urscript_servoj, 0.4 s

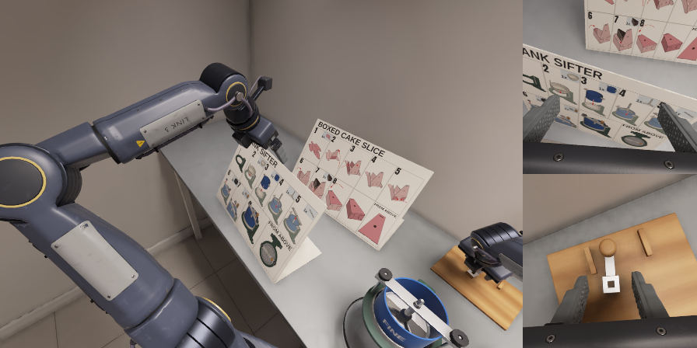R joints 11 57 17 72 105 -49 79, 677 -277 56, 40 -29 -87, -59 -81 0, 48. L joints 94 22 111 95 137 -69 5, 461 329 357, 49 -9 -87, -17 -98 0, 110. Torso joints 581. Base. Head 35 42. Camera 42 49 722, 61 43 -67, 57 -82 0
servoj([0.1867, 0.9880, 0.2981, 1.2532, 1.8347, -0.8469, 1.3785]) # right
rq_move(145) # right
servoj([1.6484, 0.3843, 1.9434, 1.6551, 2.3966, -1.2036, 0.0933]) # left
rq_move(0) # left
set_torso([0.581])
set_base([0.000, 0.000, 0.0000])
set_head([0.6121, 0.7315])

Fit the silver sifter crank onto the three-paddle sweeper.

servoj([0.1926, 1.0318, 0.2713, 1.2519, 1.7872, -0.7943, 1.4229]) # right
rq_move(177) # right
servoj([1.6495, 0.3845, 1.9449, 1.6555, 2.3963, -1.2040, 0.0936]) # left
set_base([0.000, 0.000, 0.0001])
